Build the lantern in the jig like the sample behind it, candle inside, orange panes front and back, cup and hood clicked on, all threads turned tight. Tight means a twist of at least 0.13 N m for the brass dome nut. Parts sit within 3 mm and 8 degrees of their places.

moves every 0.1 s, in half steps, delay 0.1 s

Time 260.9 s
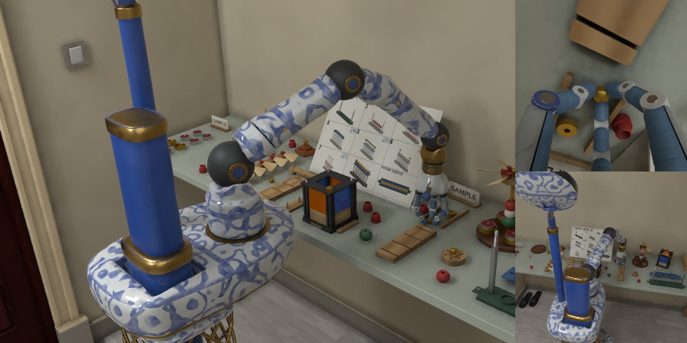C525 R608721624499600500442499581015t500484646i513507647m487508647e548609603

Rt500510495i486493492m513492492
Ri487493493
hold
hold
R500486500
R500468500
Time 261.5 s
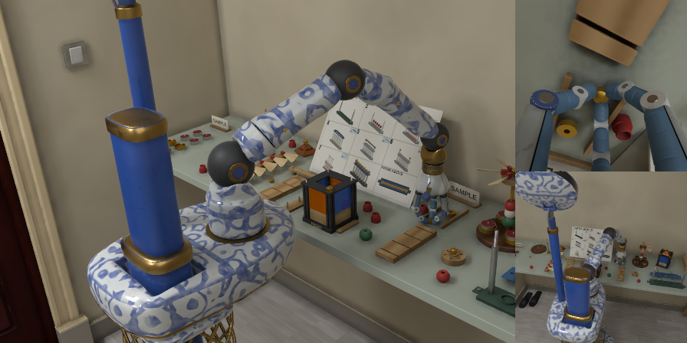C525 R608721624499600500442499581013t500485646i513507646m488507646e547608603

R500446500
R500426500e476462500
R494404500499496501500
R486390502499490501500
R470394505500480500500
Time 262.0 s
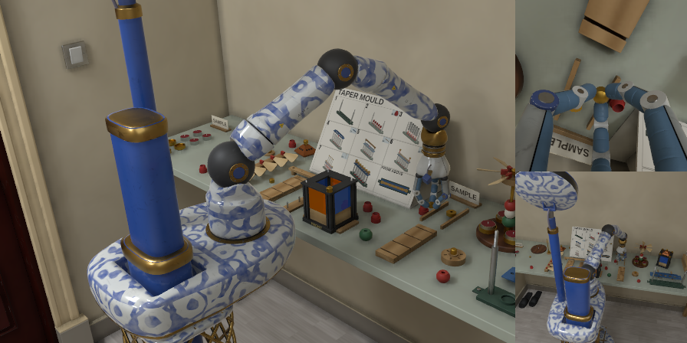C525 R607702624499600500440500580013t500485646i513507646m488507646e540596602

R450412510500466500500
R424436517499448501500
R404458521500434503500
R387476523500424503500
R378488525499418501500
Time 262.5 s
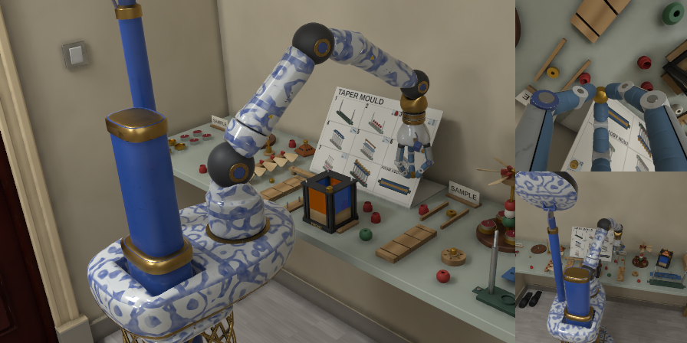C525 R589684628499600500412499547013t500485646i513507646m488507646e524580597

R381496526499418501500
R388498525500424503500
R407498519500436503500
R425498515500450503500
R447498512500464503500
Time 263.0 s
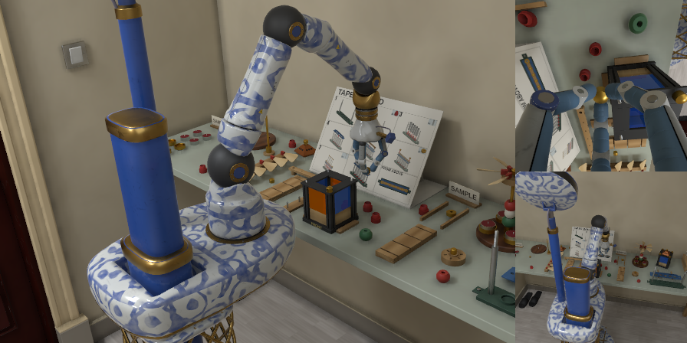C525 R561683635500600499402500483013t500485646i513507646m488507646e511571593

R467498508501476501500
R483500502501488501500
R494500500
hold
hold
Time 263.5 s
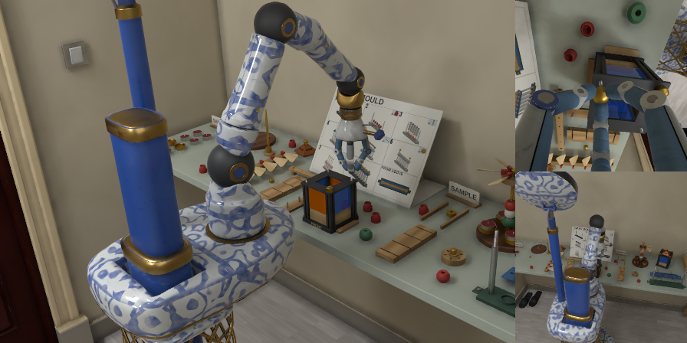C525 R555682636499600500405499468013t500485646i513507646m488507646e509570592

R500508500499490501500
R499516501499480501500
R500520503500476500500
R499518501500478500500
R499510501500486500500
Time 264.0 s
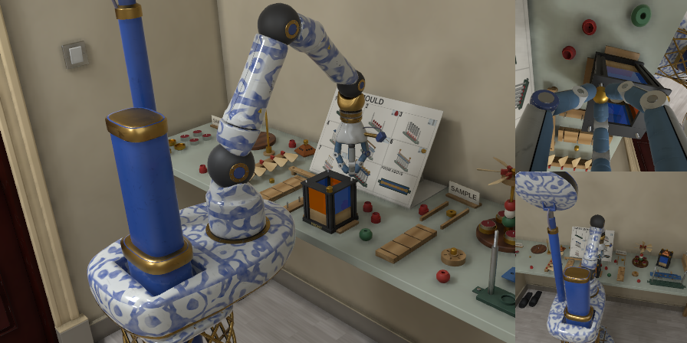C525 R555686636498600499410498456013t500485646i513507646m488507646e512571593

hold
hold
hold
R501500499
hold
hold
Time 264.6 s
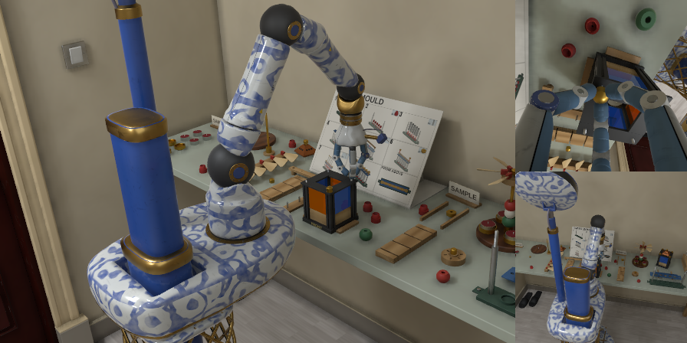C525 R555687637498600499412498452013t500485646i513507646m488507646e512572593

hold
R500504500
R500508500
R500510500
R500508500
R500506500
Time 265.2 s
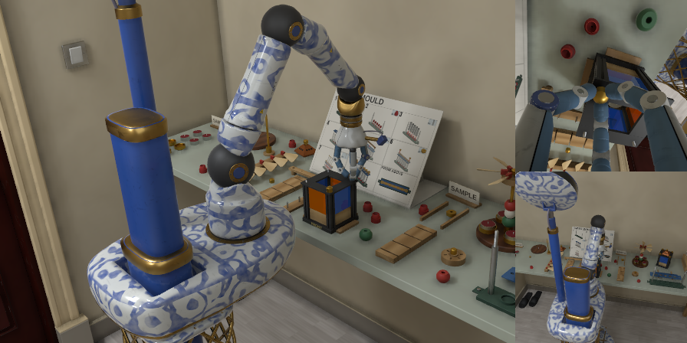C525 R555688636498600499412498452013t500485646i513507646m488507646e513572594

hold
hold
R500502500499548499500
R500502500499596499500
R500502500499616499500
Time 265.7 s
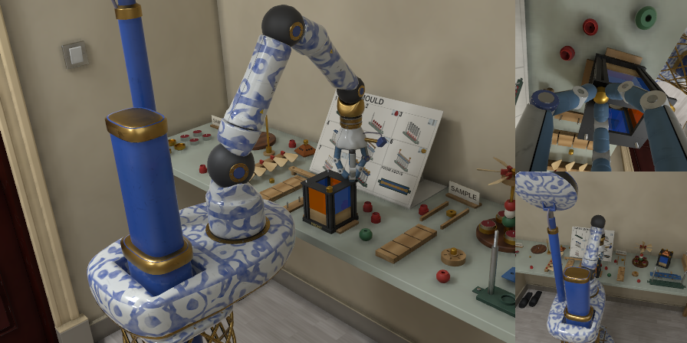C525 R555689636499600499404499473013t500485645i513506646m488507646e512572595

R501502499499618499500i488493493m511493494
R500502500499618499500
R500502500499620499500
R500502500500620500500e483500523
R500502500500620500500
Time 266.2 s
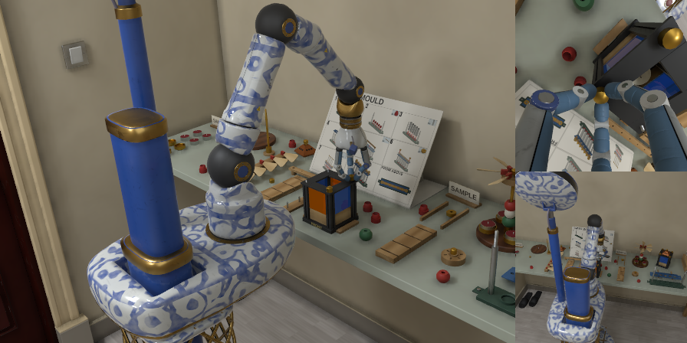C525 R555689637499600499430500572013t500485645i513506646m488508646e508572600

R500502500499618499500
R500502500499618499500i487495494m510491494
R500502500499618499500
R500502500499618499500
R500502500500620500500
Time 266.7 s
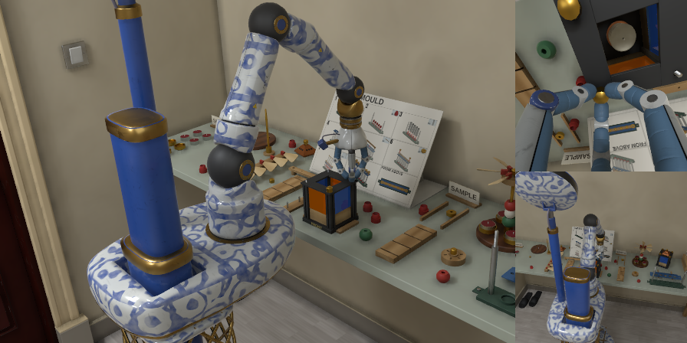C525 R555689637499600499530501595013t500485646i513506646m488507646e504572605

R500502500500620500500
R500502500499618499500
R500502500499618499500
R500502500499618499500
R500502500499618499500
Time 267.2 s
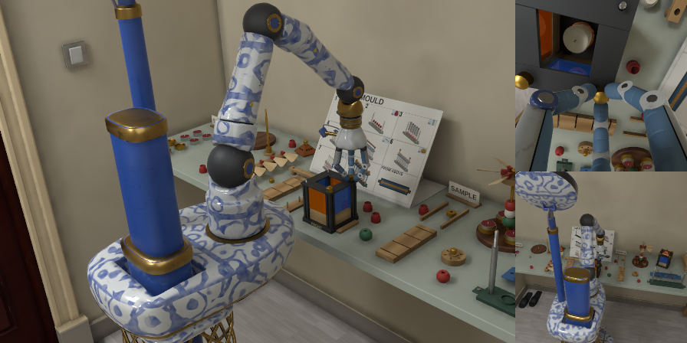C525 R555689636499600499598501517013t500485646i513506646m488507646e501573610

R500502500499618499500e480508529
R500502500500620497500
R500502500500618497500
R500502500499618499500
R500502500500620500500
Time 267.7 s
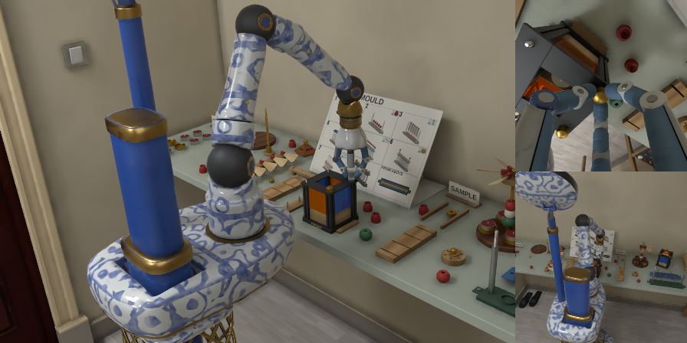C525 R555689636499600499562500421013t500485646i513506646m488507646e496575617

R500502500499618499500
R500502500499618499500
R500502500499618499500e474522540
R500502500500620497500
R500502500499618499500
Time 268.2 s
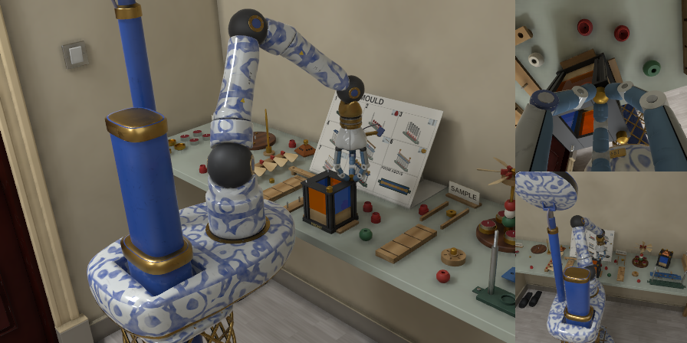C525 R555689636499600499460498408013t500485646i512506646m487507646e490579626

R500502500499618499500
R500502500499610499500
R500502500499572499500
R500502500
R500502500500504500500
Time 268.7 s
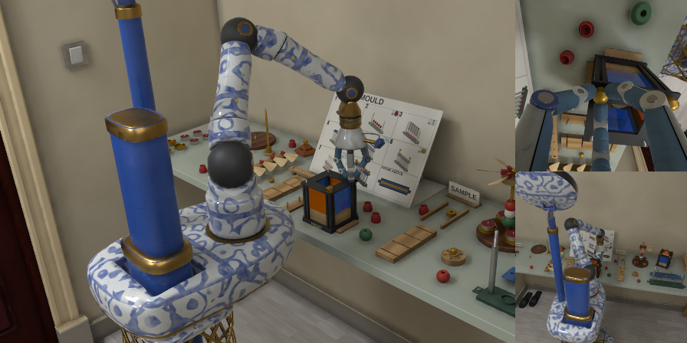C525 R555689636499600499405498470013t500485646i512507646m487507646e486585633

hold
R500502500500500500500t500507497i491495495m509494495
Rt500502499i497498499m503498499
Rt500499500i501500500m499500500
Rt500499500i501501500m499501500
Rt500498500i501501500m498501500
Rt500498500i501501500
Ri501501500
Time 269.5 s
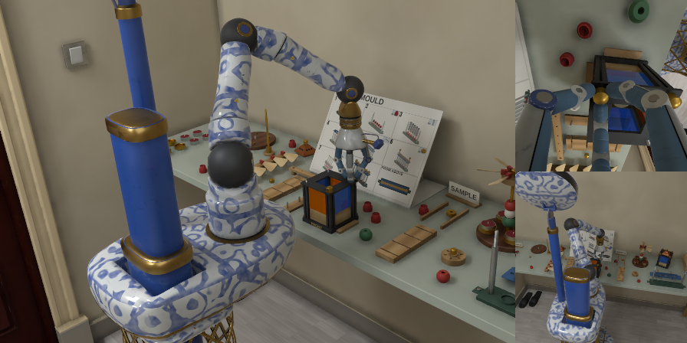C525 R555689636499600499404498471017t500483646i514508646m485508646e486585633

Rt500500499
Rt500501500
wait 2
R500490500
R500478500
R500468500t500499500i501501500m498501500
R500462500t500498500i502501500
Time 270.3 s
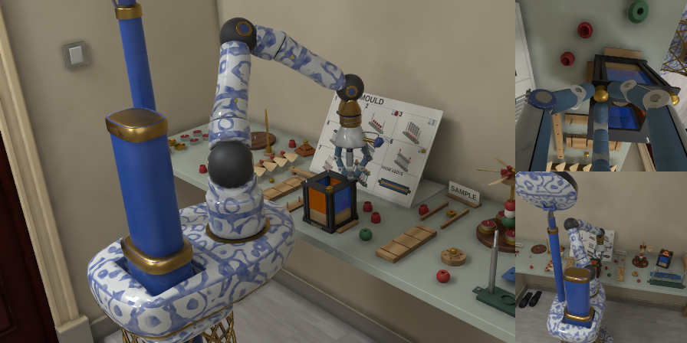C525 R555686637499600499404499470019t500483646i515508646m485508646e484583631

R500466500m498501500e488494495
R499476499i501501500m499501500e487502503
R500488500
hold
hold
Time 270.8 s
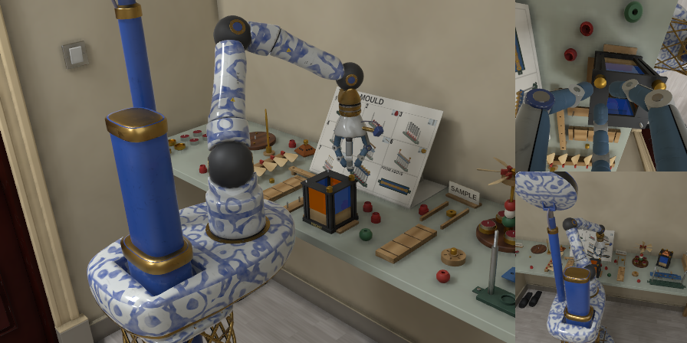C525 R555680637499600499404499471023t500481646i517510646m483509646e482582631

hold
Rt500499501i501501501m499501501
Rt500490504i508505503m492505503
Rt500471507i525515506m475515506
Rt500454504i542524503m458524503
Rt500448496i545526497m455526497
Rt500465494i532518494
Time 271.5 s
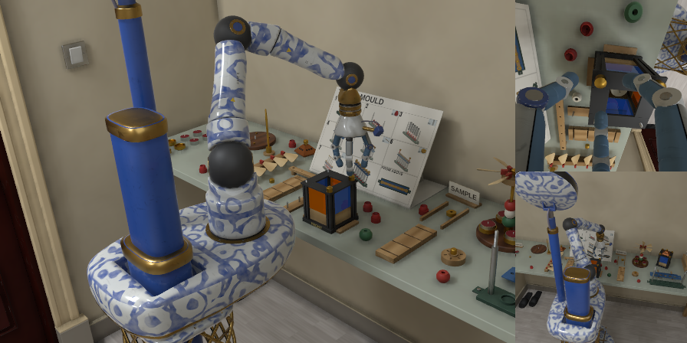C525 R555680637499600499404498471094t500444653i547527653m453527653e482582631

Rt500483495
Rt500495498
hold
R500500500500496500500t500505500i498499500m501499500
R500500500500480500500t500513500i493496500m507496500
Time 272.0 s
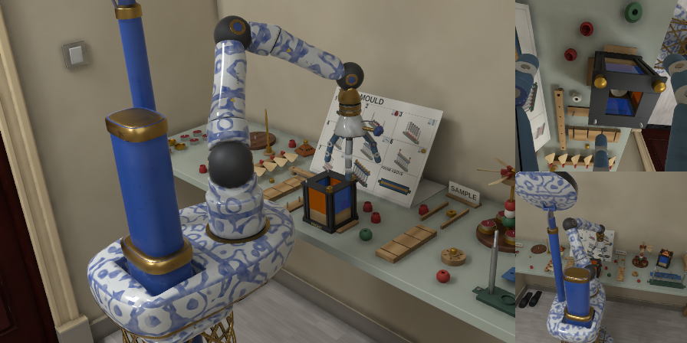C525 R555680637499600499405498470142t500418647i571541647m430540647e482582631

R500500500500460500500i490494500m510494500
R500500500501432501500t500509499i491495499m509495499
R501498499501408501500t500506499i491495499m509495499
R501498499501394501500t500505500i491495500m509495500
R500498500501392501500t500505500i490494500m510494500
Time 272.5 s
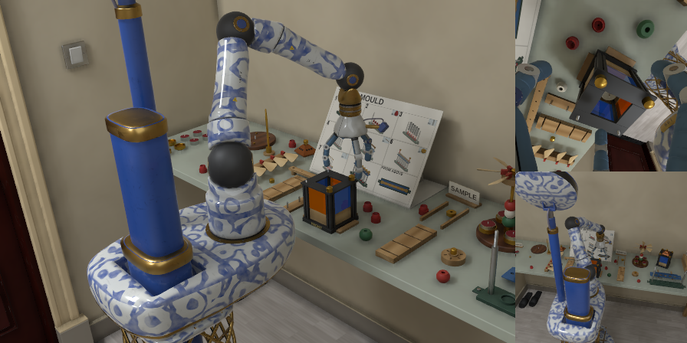C525 R555680636499600499436498423115t500434646i557533647m443533647e486577623

R500500500501390501500t500506500i489494500m510494500
R500500500500390500500t500507500i490494500m510494500
R500500500500390500500t500508500i490494500m510494500
R500498500501390501500t500508500i490494497m510494497
R500498500500390503500t500508500i490494493m510494493
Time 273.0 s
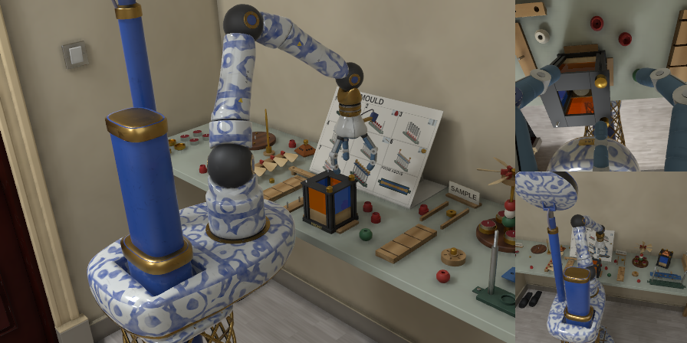C525 R555680637499600499531499405085t500444647i542524647m458524647e491573614

R500500500500390503500t500508500i490494489m510494489
R500500500501390501500t500509499i489494489m511494489
R501500499501390501500t500511493i490494492m510495492e511494482
R500500497501390501500t500512489i490495496m510495496
R499500501500390503500t500512488i494497499m508495499
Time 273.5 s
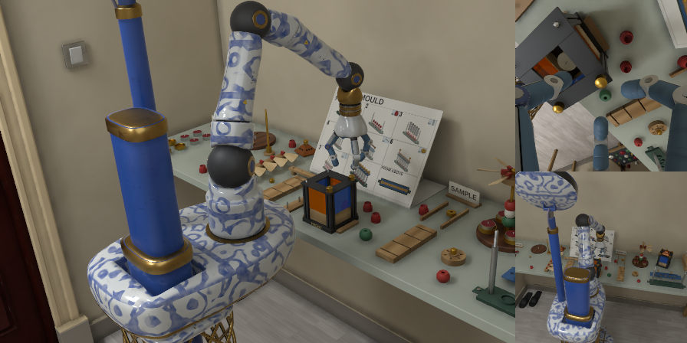C525 R555680636499600499597501477050t500460643i525514633m475515633e495571609

R500498500501392501500t500511492i495498500m504497500
R500500500501390501500t500508496i496497500m504497500
R500500500501390501500t500507499
R500500500501390501500t500505500m502499500
R500500500500390500500t500505500
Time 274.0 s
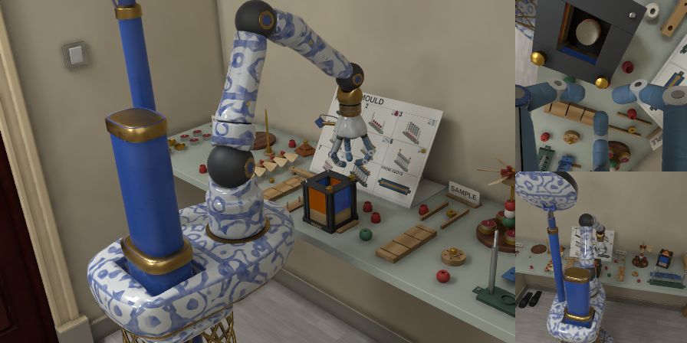C525 R555680637499600499571501571029t500474633i518510633m482510633e499570604

R500500500499390501500t500502500
R500500500500390503500t500503499i497498498m504498498
R500500500501390501500t500502500i499500500m501500500
R500498500501390501500t500502499i497499499m502499499
R500498500501390501500t500501500i501501501m498501501e505500493
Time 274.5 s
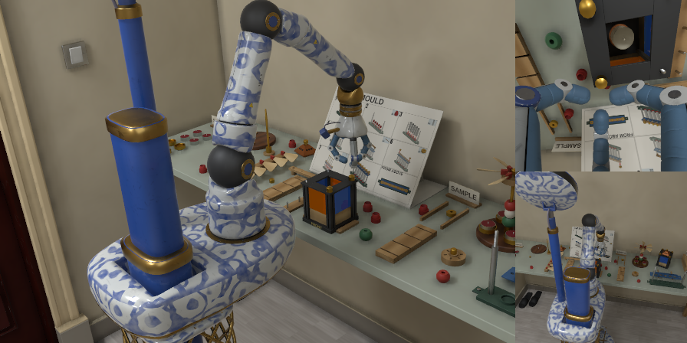C525 R555680636499600499477501597023t500479632i516509632m484509632e502569600

R500500500501390501500
R499500499500390500500
R500500500500390500500
R500500500501390501500
R500500500501394501500
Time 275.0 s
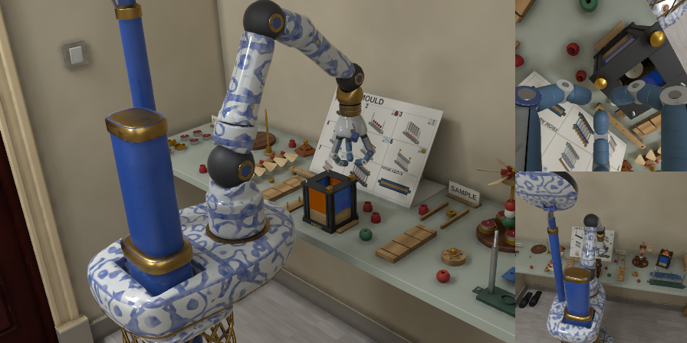C525 R555680637499600499405499532024t500480632i517510632m483510633e504569598

R500498500501398501500
R500498500500420500500
R500500500500446500500
R500500500500472500500
hold
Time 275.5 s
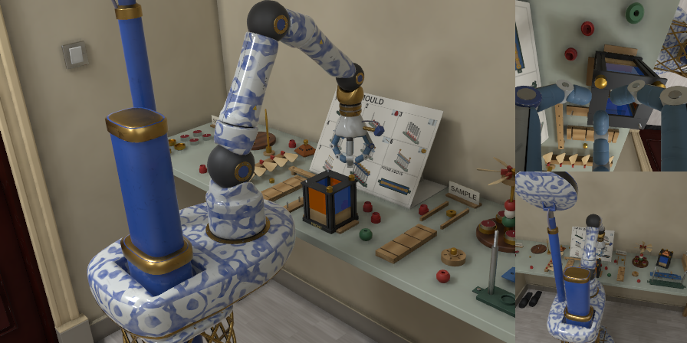C525 R555680637499600498408498462024t500480632i517510632m483510633e505569596

hold
R500510500
R499520499
R500528500
R500530500
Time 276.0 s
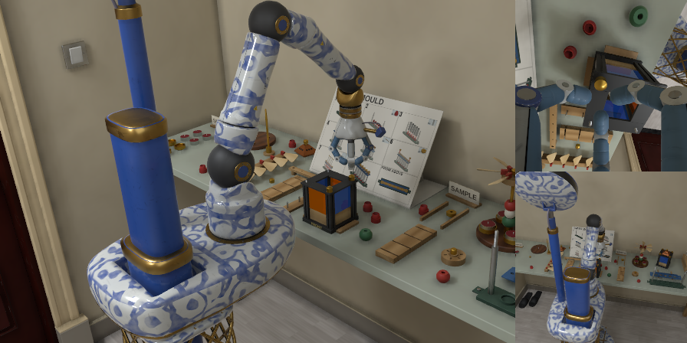C525 R555683636499600498408498460024t500480632i517510632m483510633e507570597

R500530500
R500528500
R500526500
R500522500
R500514500
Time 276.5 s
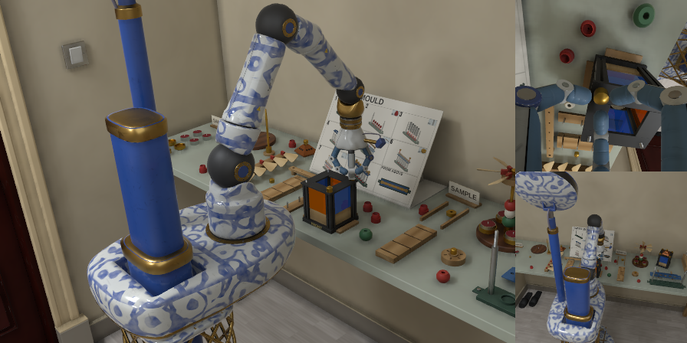C525 R555690636499600498408498461024t500480632i517510632m483510633e510573600

hold
hold
hold
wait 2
R500500500500496500500
R501500501500492500500t500503500i498499500m503499500
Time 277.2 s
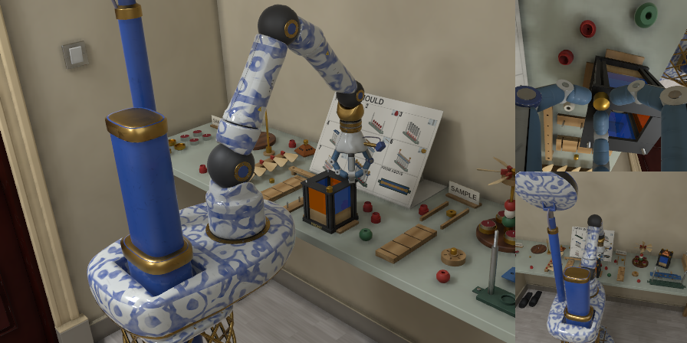C525 R555692637499600498409498460024t500480632i517510632m483510633e511573600

Rt500505500i496498500m504498500
R500500500m504497500
R500500500500498500500t500504500i496498500m504497500
R500500500t500504501i501500500m504497500
Rt500501501m500500499
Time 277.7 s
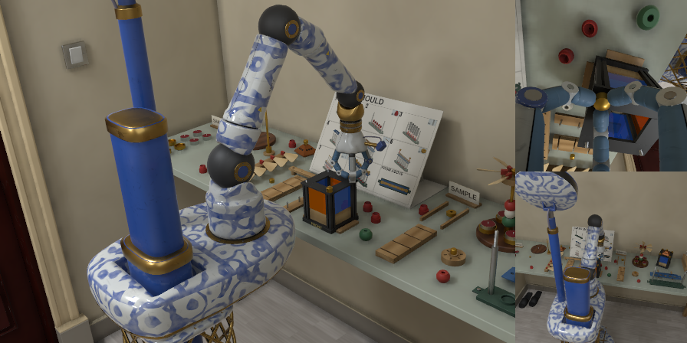C525 R555692637499600498410498456015t500486633i515509633m487507634e511573600

Rt500501498i494497496m505497496
Rt500504495i489494493m509495493
R500500500500508500500t500505496
R500500500500550500500i491495495e489498512
R500500500500594500500
R500498500499616499500t500505497i491495494m509495494
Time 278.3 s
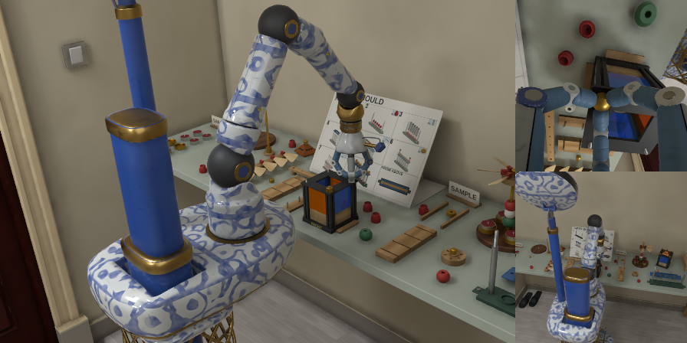C525 R555692637499600499402498479013t500486631i513507632m488507632e510573602

R501500499499620499500t500506496i489495493m510495493
R500500500499620499500t500507495i488494492m511494492
R500500500499620499500i487494492
R500500500499622499500
R500498500499622499500e479504524
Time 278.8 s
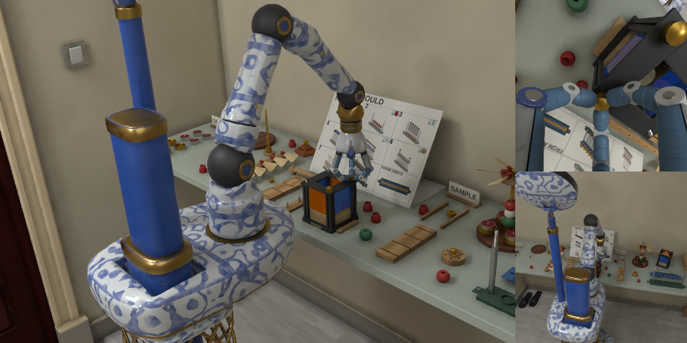C525 R555692636499600499437500578013t500486631i513507632m488507632e506573607

R500498500499622499500
R500500500499620499500
R500500500500620497500
R501498501500620497500
R501500501499620499500e480508529
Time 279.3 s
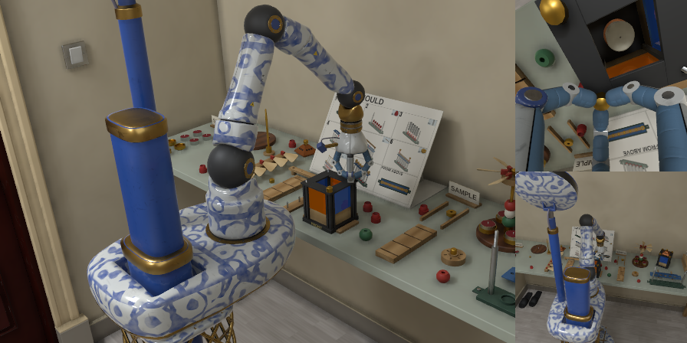C525 R555692636499600499542502591013t500486631i513507632m488506632e501574612

R501500501499620499500
R500500503499620499500
R500500500499620499500
R501500501499620499500e474514534
R501500501500620497500
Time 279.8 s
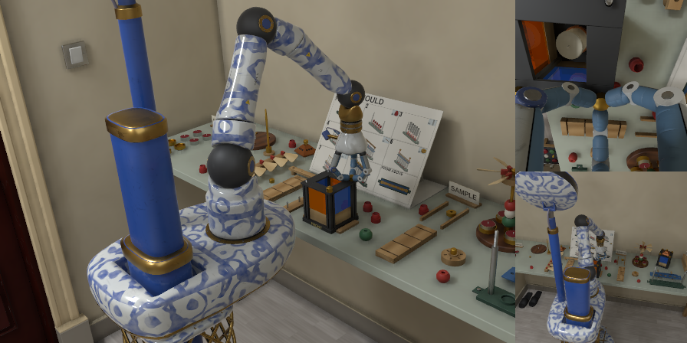C525 R555692636498600499600502503013t500485631i513506632m488506632e496577621

R501500501500620497500
R500500500499620499500
R501500501499620499500e472526541
R501500501499620499500
R501500501499620499500
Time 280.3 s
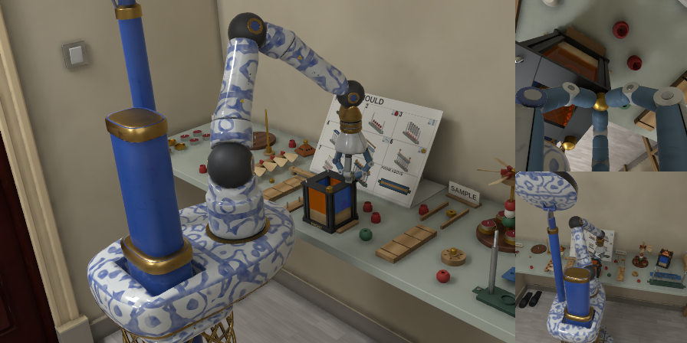C525 R555692636499600499548500412013t500486631i512507632m487506632e489583630

R500500500499620499500
R500500500499622499500
R500500500499622499500e476540543
R500500500497620500500
R500500500497620500500
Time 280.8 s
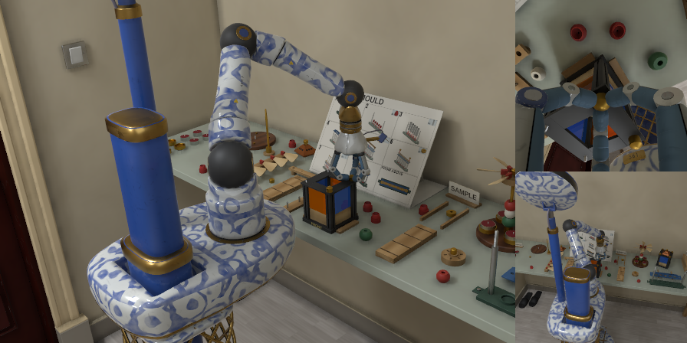C525 R555692637499600499443499418013t500486631i513507632m487507632e483592640

R500500500499622499500
R500500500499612499500e483542529
R500500500500570500500
R500500500500526500500
hold
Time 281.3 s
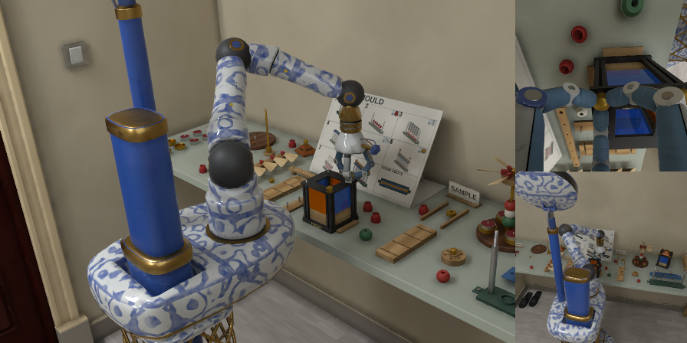C525 R555692637499600499400499491013t500486631i513507632m488507632e480600646

hold
Rt500505497i490496493m509495494
Rt500502499i496498498m503498498
Rt500499500i501500500m499500500
Rt500499500m499501500
Rt500498500i501501500m499501500
Rt500497500i501501500m498501500
Rt500497500i502502500m497502500
Ri502502500
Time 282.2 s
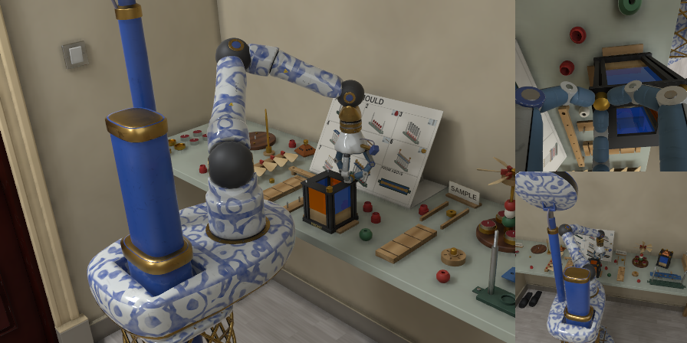C525 R555692637499600499400499491018t500482631i515508633m485508632e480600646

hold
Rm499501500
R500500500500492500500t500499501
R500500500500452500500
R500498500501408501500
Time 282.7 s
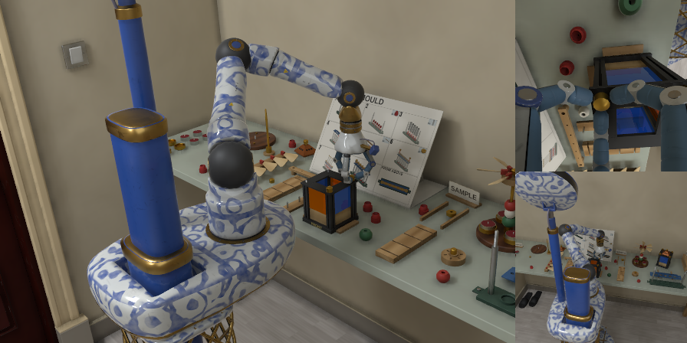C525 R555692637499600499401499485023t500481632i517510633m483510632e480598645

R500498500501384501500e516462473
R500500500501380501500
R499500501501380501500
R500498500501382501500
R500498500501380501500
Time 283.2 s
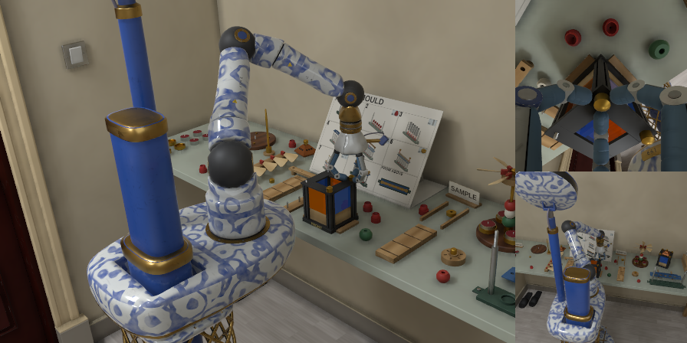C525 R555692637499600499464499407023t500480632i517510633m483510633e486588636

R500500500500380503500
R501500499501380501500e522474467
R501498499501380501500
R500498500500382500500
R500498500501380501500
